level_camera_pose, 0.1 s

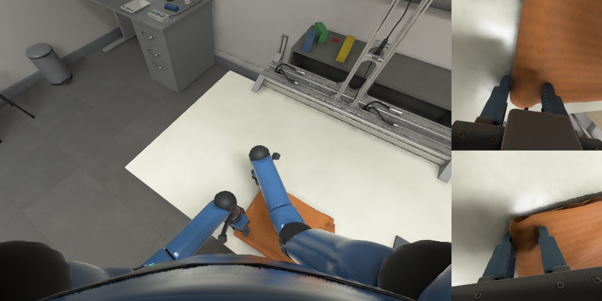R 183 876 354, 27 95 -18, 79 -32 -53, 35. L 59 876 178, 27 95 -18, 79 -32 -53, 47. Base. Head 0 58. Camera 898, 0 85 53, 100 0 0
R546719339527595482579468447035 L515719294527595482579468447047 B500500500 E500500

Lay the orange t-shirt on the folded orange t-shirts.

R545720339520597486581476446032 L514720295521597486580475446037 E500499
